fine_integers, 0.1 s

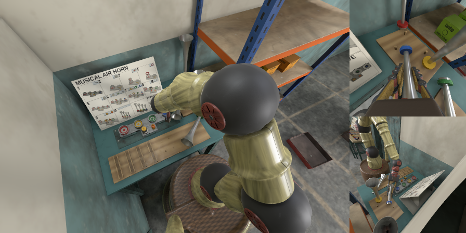R 498 -55 60, 39 -50 -77, -58 -78 21, 24. Camera 37 166 771, 47 -20 -86, -39 -92 0
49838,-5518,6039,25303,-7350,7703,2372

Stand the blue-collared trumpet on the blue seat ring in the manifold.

49710,-4856,8366,25334,-5008,7003,1302
